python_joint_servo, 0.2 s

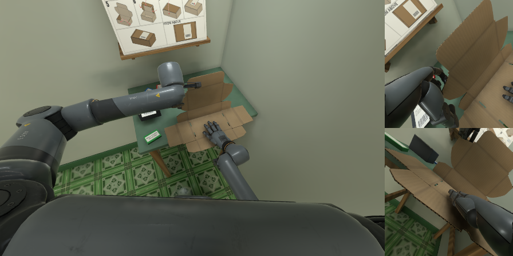R joints -20 13 -30 108 -4 -31 8, 457 -104 761, 27 11 -96, 89 36 29, 29, tips 58 103 74, 33 143 96, 6 154 100, -22 145 96. L joints 51 47 -62 114 37 -85 81, 560 74 963, -12 -2 -99, -98 -12 12, 29, tips 17 -16 108, 27 -78 109, 6 -44 75, -13 -40 67. Torso joints 704. Base. Head 2 58. Camera 117 2 1444, 53 2 -85, 3 -100 0
right.servo_j([-0.346, 0.225, -0.517, 1.883, -0.068, -0.545, 0.134])
right.gripper.move(0.029)
right.move_thumb(0.058, 0.103, 0.074)
right.move_index(0.033, 0.143, 0.096)
right.move_middle(0.006, 0.154, 0.100)
right.move_ring(-0.022, 0.145, 0.096)
left.servo_j([0.894, 0.823, -1.088, 1.996, 0.651, -1.492, 1.407])
left.gripper.move(0.029)
left.move_thumb(0.017, -0.016, 0.108)
left.move_index(0.027, -0.078, 0.109)
left.move_middle(0.006, -0.044, 0.075)
left.move_ring(-0.013, -0.040, 0.067)
torso.move(0.704)
base.move(0.000, 0.000, 0.000)
head.move(0.032, 1.016)

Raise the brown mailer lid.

right.servo_j([-0.330, 0.230, -0.519, 1.871, -0.053, -0.582, 0.137])
right.gripper.move(0.014)
right.move_index(0.033, 0.140, 0.099)
right.move_middle(0.006, 0.147, 0.107)
right.move_ring(-0.022, 0.143, 0.099)
left.servo_j([0.863, 0.810, -1.116, 2.128, 0.610, -1.586, 1.500])
left.gripper.move(0.027)
left.move_thumb(0.018, -0.016, 0.108)
left.move_index(0.027, -0.075, 0.109)
left.move_ring(-0.013, -0.040, 0.066)
torso.move(0.705)
head.move(0.030, 1.015)
